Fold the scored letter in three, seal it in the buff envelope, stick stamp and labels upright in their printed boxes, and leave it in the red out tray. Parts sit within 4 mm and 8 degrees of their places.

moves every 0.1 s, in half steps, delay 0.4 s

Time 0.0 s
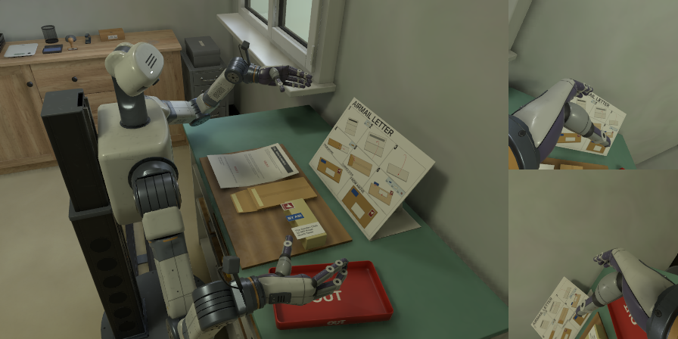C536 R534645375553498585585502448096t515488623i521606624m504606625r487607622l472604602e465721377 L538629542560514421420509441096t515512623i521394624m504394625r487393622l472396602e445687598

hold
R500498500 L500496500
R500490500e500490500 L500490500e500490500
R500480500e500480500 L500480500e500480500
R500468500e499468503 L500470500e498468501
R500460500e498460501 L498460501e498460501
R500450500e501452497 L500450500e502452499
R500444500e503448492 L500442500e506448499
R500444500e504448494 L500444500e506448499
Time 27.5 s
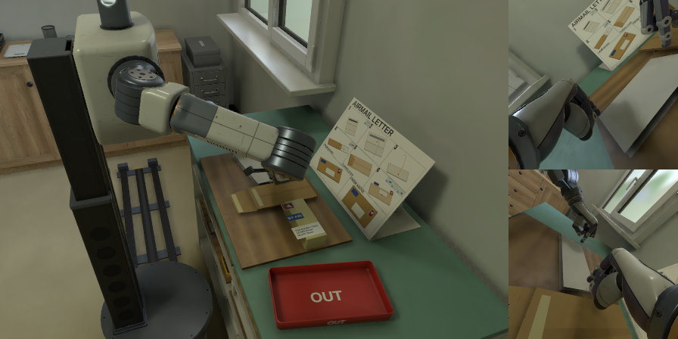C536 R519700514497591542494458591000t521544580i518548625m506544575r490540566l478539560e522611412 L504701562542591502409542496000t521456580i518458622m506457575r490460566l478461559e381667572

R497500508 L475478509497518493500
hold
hold
hold
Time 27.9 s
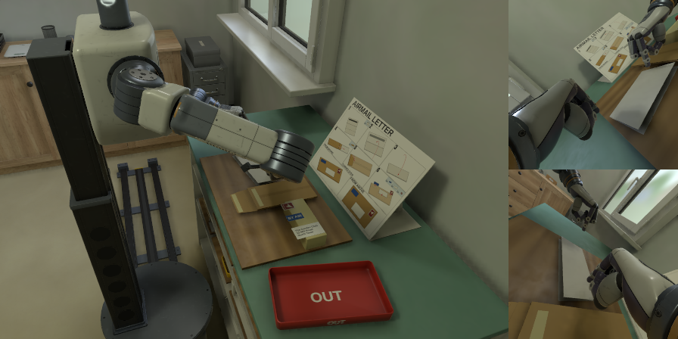C536 R517700519497591542494458591000t521544580i518548625m506544575r490540566l478539560e521614414 L494690567551585489416552515000t521456580i517453624m506457575r490460566l478461559e372648594

hold
hold
L498500501
R499500498 L496500502
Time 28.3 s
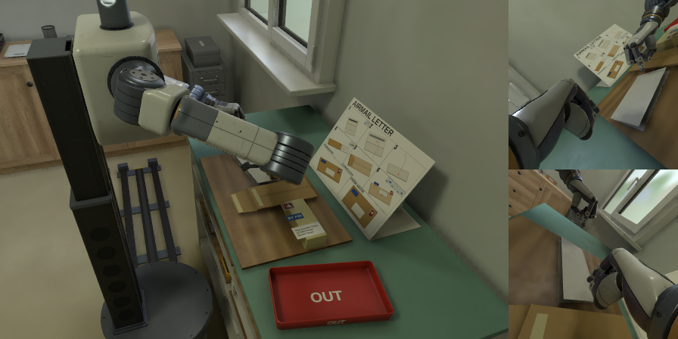C536 R517700519497591542494458591000t521544580i518548625m506544575r490540566l478539560e521615414 L492689567552584486418553519000t521456580i517452625m506457575r490460566l478461559e372640602

hold
R498500501
hold
hold
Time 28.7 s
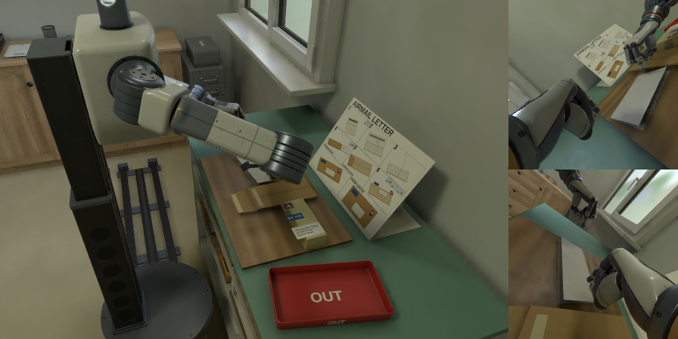C536 R517700519497591542494458591000t521544580i518548625m506544575r490540566l478539560e521615414 L492689567552584486418553519000t521456580i517452625m506457575r490460566l478461559e372640602

Li500499501
Lt500500509i499490503m500500505
Lt498509530i500473505m499496523
Lt496533543i501454502m499474543l501500500
Lt495551534i504457499m500449544
Lt497545515i506469496m501442527
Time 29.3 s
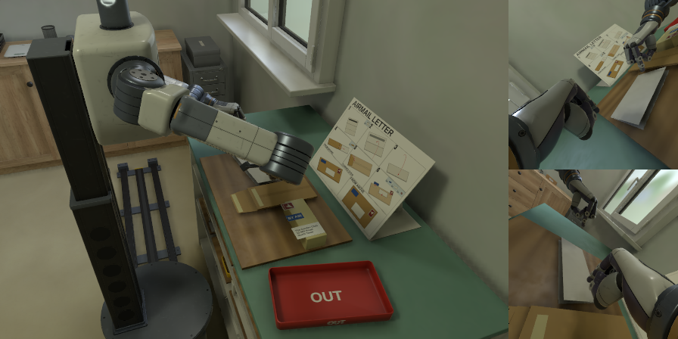C536 R517699519497591542494458591000t521544580i518548625m506544575r490540566l478539560e521616414 L492689568552584486418553519000t521456580i517452625m506457575r490460566l478461559e371640602

Lt498528500i505484496
Lt499512498m501482500
Li502496499
hold
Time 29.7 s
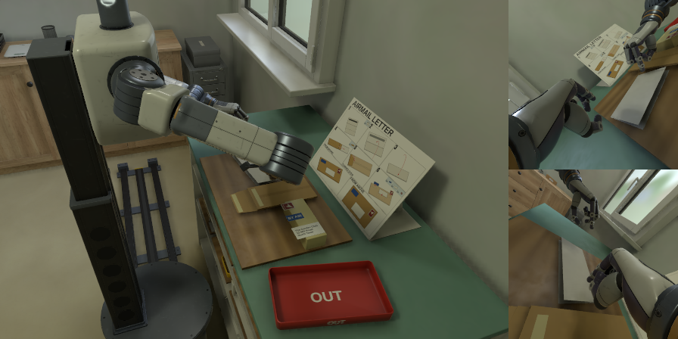C536 R517699519497591542494458591000t521544580i518548625m506544575r490540566l478539560e521616414 L492689568552584486418553519046t517483623i518411628m505435617r490460566l478461559e371640602

hold
hold
hold
hold
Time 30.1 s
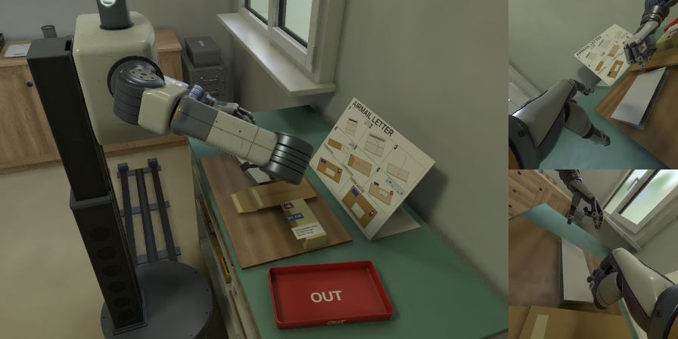C536 R517699519497591542494458591000t521544580i518548625m506544575r490540566l478539560e521616414 L492689568552584486418553519096t515511623i523397625m506395626r490460566l478461559e371640602

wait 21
R503502497 Lt500498501i500502501m500501500
R512506482488500498500 L492502501499504498500t500484501i500515501m500511499
R522514466476500500500 L485504505500506496500i500514501
R526516460471500499500 L479506507500510496500t501488501i500511500m500511500
R524520465475500498500 L479506507498510494500i500510499m500513500
R516524478484500498500 L480506509498510494500t500494499i500512500m500512500
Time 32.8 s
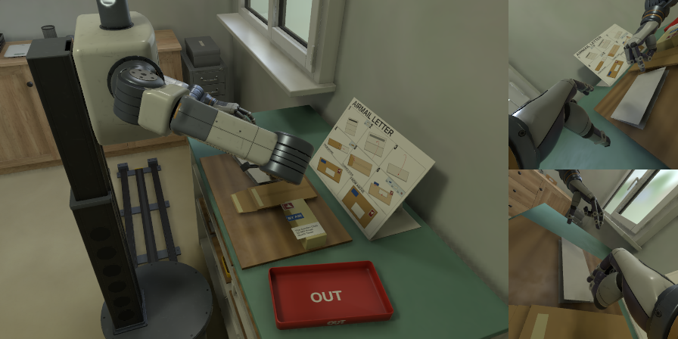C536 R517700519497591541494459591000t521544580i518548625m506544575r490540566l478539560e521615414 L491689568552584486418554519096t515511623i524395625m506395626r490460566l478461559e371640602

R507526491 L481506506498510494500t500500498i500512500m500512500
R501526497 L481506506500510496500t500494499i500512500m500512500
R498520501 L481506506500510496500t500491499i500505500m500512500
R499514503 L481508506499510494500i500505500m500505500
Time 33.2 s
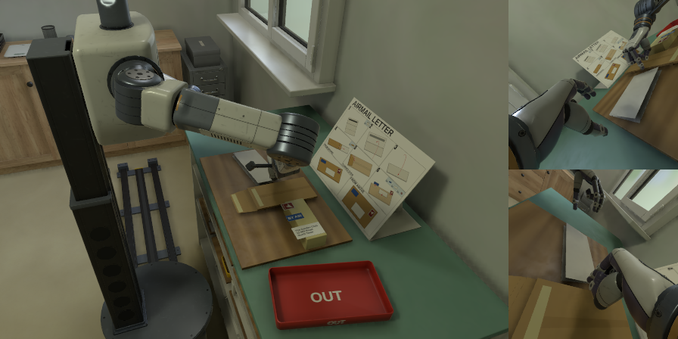C536 R522704511498597525494475597000t521544580i518548625m506544575r490540566l478539560e524606419 L487690569554582481421557524065t515495626i524416625m506414625r490460566l478461559e370633606

R498506505 L481506506498510494500t500489500i500503500m500504500
R494504511 L481510506498510496500t500497500i500504500m500502500
R488504518502500499500 L483510507498508496500t501485498i499510499m500510498r500500498l501499498
R483504525i499503501 L483512507498508496500t500498500i500501500m500501500r500500499l501500500
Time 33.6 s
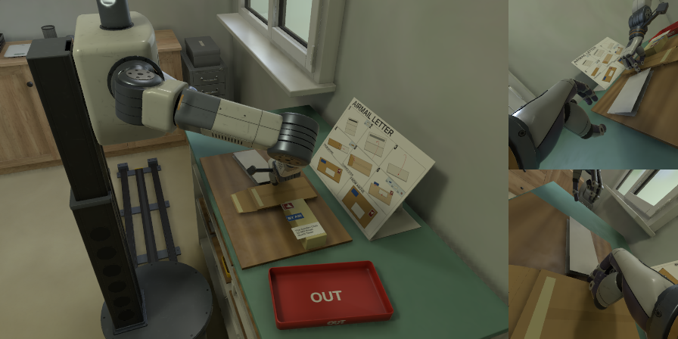C536 R522708511498597524494476597000t521544580i518548625m506544575r490540566l478539560e524608420 L484691570555580478425559528047t515488624i524425625m506426625r490460566l478461559e371629609

R482504528503500501500i499505502 L483512505498508496500t501486497i499506498m500506498r500500498l500500499
R480506530507500501500 L486516504500508496500t499503501i500495500m500495501r500500501l500500501
R483506531513500501500i499506502 L491518504l500500501
R483506527516500502500 L494520502499502498500
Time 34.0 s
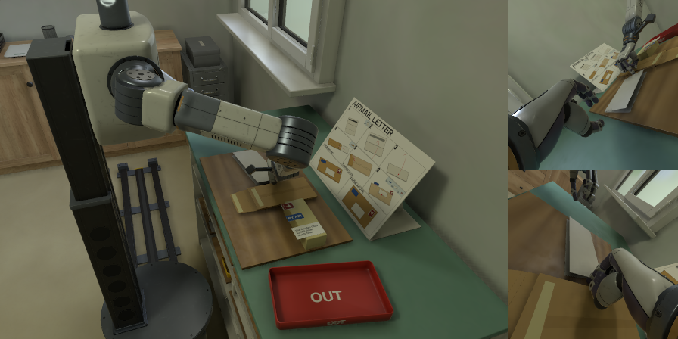C536 R521708513499597525494475597000t521544580i518544623m506544575r490540566l478539560e524610420 L480693571556578474429562532029t516477624i523432625m506432624r490460565l479461558e372625611

R483506527518500501500i498506502 L498520501
R483506527518500501500 L500520500
R485506526516500502500i499505501 L501520502
R490504517512500502500 L500514500
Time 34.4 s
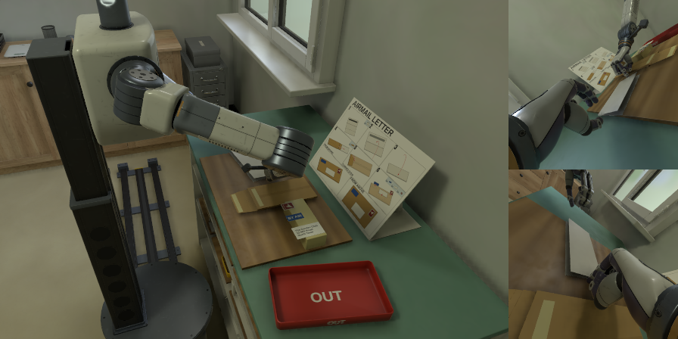C536 R518708520498595532494468595000t521544580i517546624m506544575r490540566l478539560e522618420 L477696571557577471432564535034t515477624i523429625m506429625r490460566l479461559e373625611

R496502511 L501506502
R497502503
R498502501i499505502 L500500500
hold
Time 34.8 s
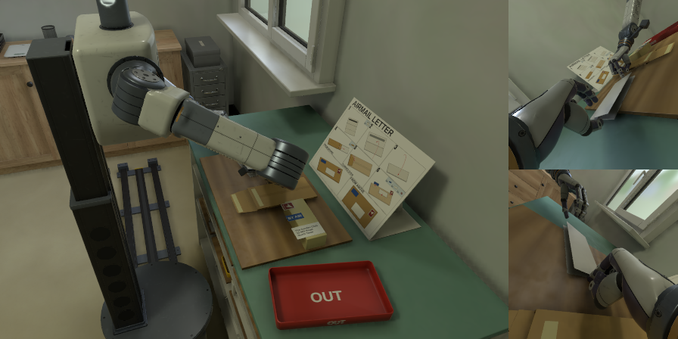C536 R515709524497591541494459591000t521544580i517549625m506544575r490540566l478539560e519623419 L477700571557577471432564535035t515478624i523428625m506428625r490460566l479461559e373628611

hold
Ri499503501
L504506498
R503502503e504494509 L511516495
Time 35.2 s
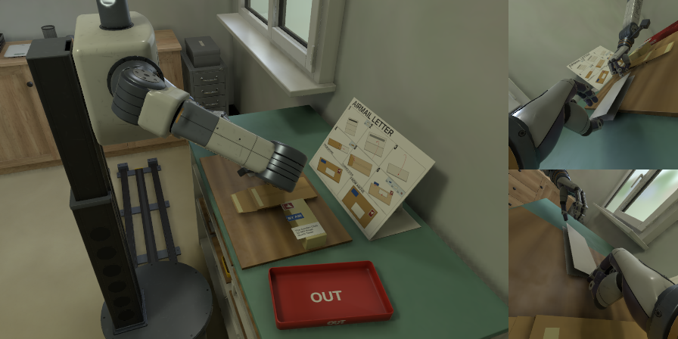C536 R515708525497591542494458590000t521544580i517549625m506544575r490540566l478539560e519625419 L477700571557577471432564535035t515478624i523428625m506428625r490460566l479461559e373628610

L518526490
Ri499500500 L519530489
L514528492
Ri500499500 L509524496500498500500
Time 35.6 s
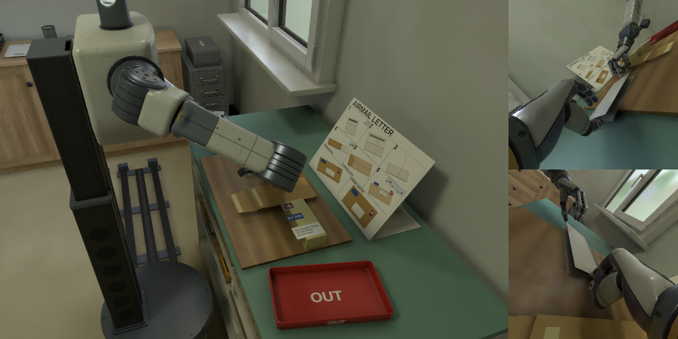C536 R515709525497591542494458590000t521544580i517551626m506544575r490540566l478539560e519625419 L478701571557577471432564535035t515478624i523428625m506428625r490460566l479461559e373628610

Ri500498499 L509516496
L512508493
Ri500499500 L516504491
Ri501495499 L521502489
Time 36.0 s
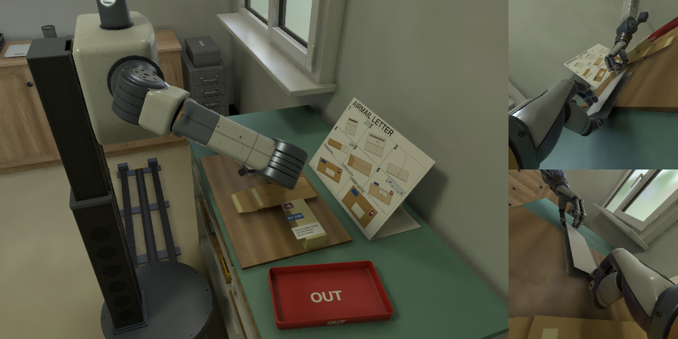C536 R515709525497591542494458590000t521544580i517551625m506544575r490540566l478539560e519624420 L481706569557577471432564535035t515478624i523428625m506428625r490460566l479461559e376634608

L522502490t500503500
Ri500497499 L522502490
L520502491t500504500
L519502489t500504501
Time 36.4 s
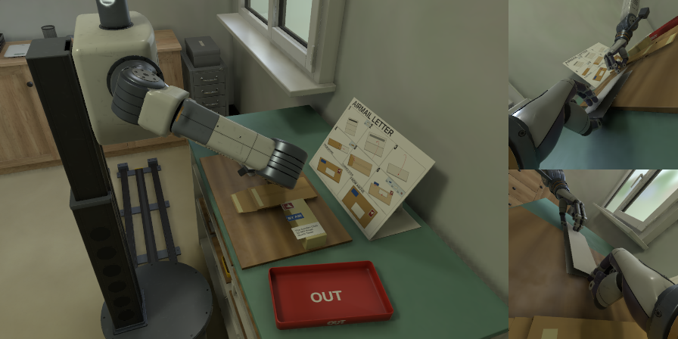C536 R515709525497591542494458590000t521544580i517550625m506544575r490540566l478539560e519624420 L484707568557577471431564534033t515476624i523428625m506428625r490460566l479461559e378638607

L518502490
Lt500502501i500499500
Lt501496500i500501500m500502500r500500499l500500499
Lt501493499i500503500m500504499r500500497l501500497
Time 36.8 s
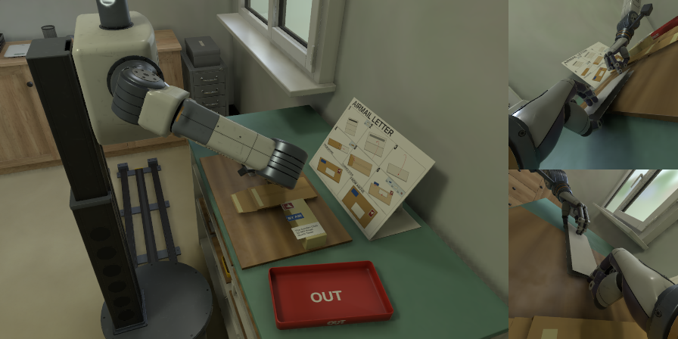C536 R515708525497591542494458590000t521544580i517547624m506544575r490540566l478539560e519624420 L488707566557577471431564534034t515477624i523428625m506428625r490460566l479461559e381640606

hold
Lt500497500r500500497
Lt499500500m500502500r500500497l500500498
Lt500501500m500501500r500499498l500499498
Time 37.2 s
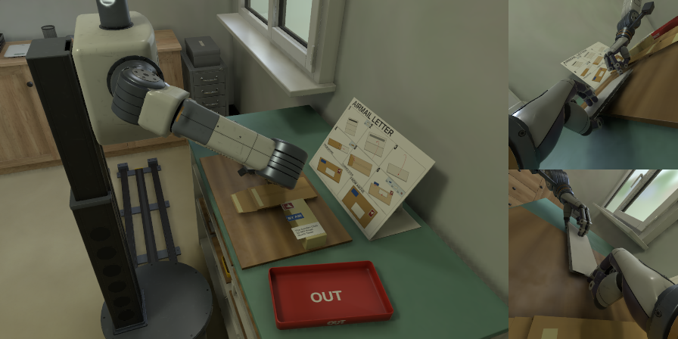C536 R515708525497591542494458590000t521544580i517548624m506544575r490540566l478539560e519624420 L489707565557577471431564534032t515475624i523428625m506429625r490460566l478461559e381640606

L502500499t500501500l500499499
Lr500499500l500500501
Lr500500501
Lt500501500r500500502l500500502
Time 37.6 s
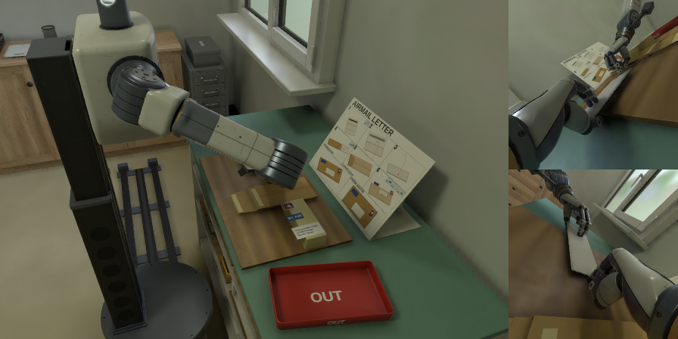C536 R515708525497591542494458590000t521544580i517548624m506544575r490540566l478539560e519624420 L489707565557577471432564534028t515473624i523430625m506431625r490460562l479461556e381641606

hold
L500498500t501498500m500501500r500500502
L500490500498500496500t501493499i500504500m500503500r499500500
Ri500501500 L498482501497500493500t501486497i500507499m500506499r500500498l501500498
L498476501496500491500t501484496i499508498m500508498r500500497
L498474501496500491500t501486496i499508498m500508497l501499498
Ri499502501 L500476500495500493500t500493498i499507498m500504498r500500497l500499498
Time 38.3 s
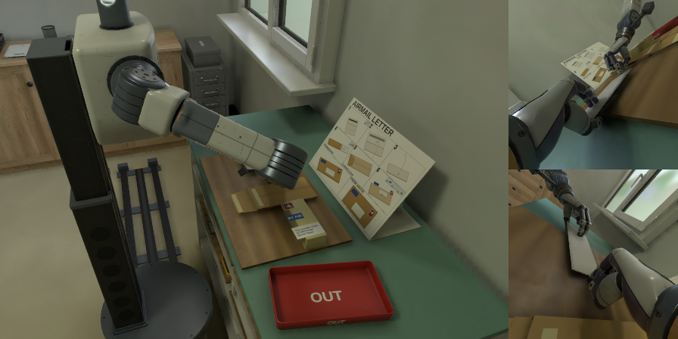C536 R515708525497591542494458590000t521544580i517547624m506544575r490540566l478539560e519624420 L489707565557577471432564534028t515474624i523431625m506432625r490459564l478460557e381641606

Ri499501500 L500478500495500493500t500494499i499509498m500505499l500500498
Ri499503501 L498480501497500493500t500494498i499509497m500504499r500499497l500500498
Ri499502501 L498482501497500493500t500492498i499509498m499505499r500499497l500499498
L498480501497500493500t501487495i499509497m499506498l500499498
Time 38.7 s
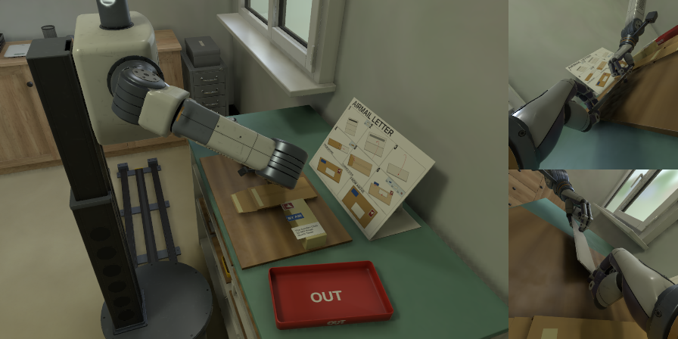C536 R515709525497591542494458590000t521544580i517547624m506544575r490540566l478539560e519624420 L489702565562572469436570532005t516459620i523438624m506441622r490459561l479459555e379640606

L498482501497500493500t501486494m499507497r500499498
Ri499500500 L498482501497500493500t502484494i499510497m500509497
R502500499i500499500 L500482500495500493500r499499499
R506488493 L500482500495500493500i499511496m500509496
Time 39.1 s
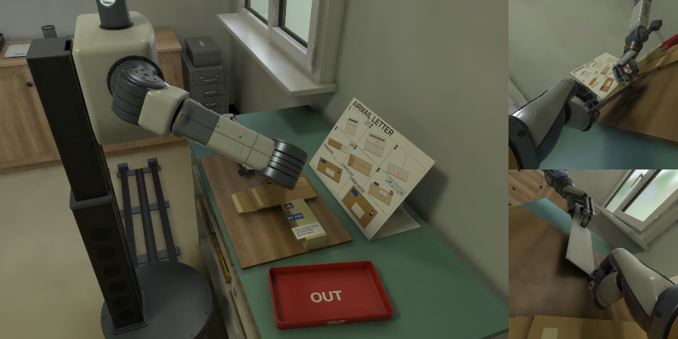C536 R515708525497591542494458590000t521544580i517549625m506544575r490540566l478539560e519624420 L489698565565568467439573530002t515459621i522442623m506443622r490459557l478459552e378639605

R510472487 L498482501497500493500t501484493i499512496m499510495
R511458480 L498472501495500489500m499510495
R513452475 L498462501494500487500i498512496m500510495
R516450471 L498456501494500485500
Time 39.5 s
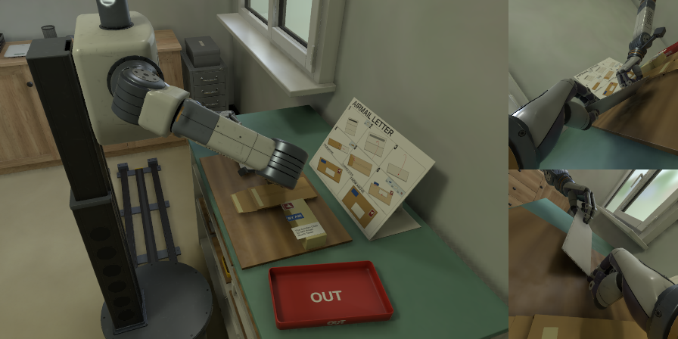C536 R515708525497591542494458591000t521544580i517549625m506544575r490540566l478539560e519623420 L489694565569563465443577528000t516457621i523443624m506445623r490458556l478459551e376639605

R518448470 L498454501494500485500t501483493m500511495
R517446469 L500454500491500484500
R515450469 L500456500491500484500m498512494
R511466480 L500458500492500486500i498512495m498513493
